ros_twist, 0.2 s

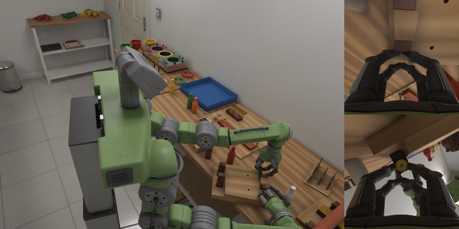R 584 -168 80, 32 90 -30, -79 43 43, 20, tips 18 -18 146, 18 18 145, -18 6 143, -18 -6 143. L 634 -57 69, -1 0 -100, -89 46 1, 6, tips 18 12 145, 18 -10 144, -18 -4 146, -18 5 145. Base. Camera -41 -665 961, 25 76 -59, 96 -29 4

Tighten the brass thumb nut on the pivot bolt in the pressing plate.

right_twist: {linear: {x: 0.019, y: -0.011, z: -0.012}, angular: {x: 0.55, y: 1.04, z: 0.01}}
right_gripper: {position: 0.005}
right_thumb: {thumb_x: -0.001, thumb_y: -0.044, thumb_z: 0.017}
right_index: {index_x: 0.000, index_y: 0.063, index_z: 0.027}
right_middle: {middle_x: 0.000, middle_y: 0.041, middle_z: 0.025}
right_ring: {ring_x: 0.000, ring_y: -0.045, ring_z: 0.024}
left_twist: {linear: {x: 0.001, y: -0.001, z: -0.002}, angular: {x: 0.00, y: 0.00, z: 0.00}}
left_gripper: {position: 0.000}
left_thumb: {thumb_x: 0.000, thumb_y: 0.000, thumb_z: 0.000}
left_index: {index_x: 0.000, index_y: 0.000, index_z: 0.000}
left_middle: {middle_x: 0.000, middle_y: 0.000, middle_z: 0.000}
left_ring: {ring_x: 0.000, ring_y: 0.000, ring_z: 0.000}
cmd_vel: {linear: {x: 0.000, y: 0.000}, angular: {z: 0.00}}
